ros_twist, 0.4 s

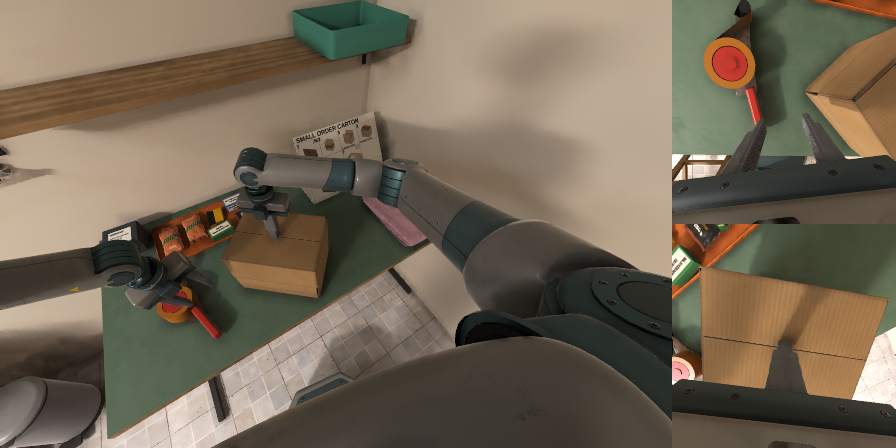R 608 -19 1026, 0 0 -100, -50 -87 0, 0. L 520 228 984, 13 -16 -98, 43 -88 20, 60. Base. Head -22 52. Camera 125 -27 1646, 57 -23 -79, -37 -93 0

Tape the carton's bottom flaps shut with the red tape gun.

right_twist: {linear: {x: 0.001, y: 0.000, z: 0.000}, angular: {x: -0.01, y: 0.01, z: 0.00}}
right_gripper: {position: 0.000}
left_twist: {linear: {x: 0.028, y: 0.095, z: -0.162}, angular: {x: 0.29, y: 0.25, z: 0.07}}
left_gripper: {position: 0.060}
cmd_vel: {linear: {x: 0.000, y: 0.000}, angular: {z: 0.000}}
head: {pan: 0.00, tilt: 0.00}
